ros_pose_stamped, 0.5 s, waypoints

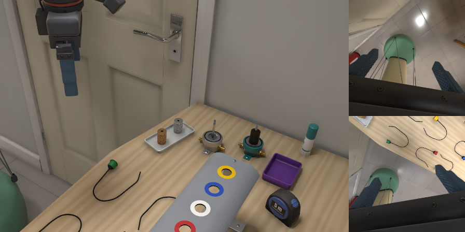R 624 -572 344, 0 0 -100, 0 -100 0, 110. L 444 -15 365, 0 0 -100, 0 -100 0, 110. Camera 694 -1196 710, 15 78 -61, 99 -16 4
right_pose: {position: {x: 0.6244, y: -0.5724, z: 0.3439}, orientation: {x: -1.000, y: 0.000, z: 0.000, w: 0.000}}
right_gripper: {position: 0.1100}
left_pose: {position: {x: 0.4443, y: -0.0152, z: 0.3649}, orientation: {x: -1.000, y: 0.000, z: 0.000, w: 0.000}}
left_gripper: {position: 0.1100}

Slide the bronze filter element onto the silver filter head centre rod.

right_pose: {position: {x: 0.6169, y: -0.5748, z: 0.3291}, orientation: {x: -0.999, y: 0.000, z: -0.047, w: 0.018}}
right_gripper: {position: 0.0536}
left_pose: {position: {x: 0.4439, y: -0.0151, z: 0.3647}, orientation: {x: -1.000, y: 0.000, z: 0.000, w: 0.000}}
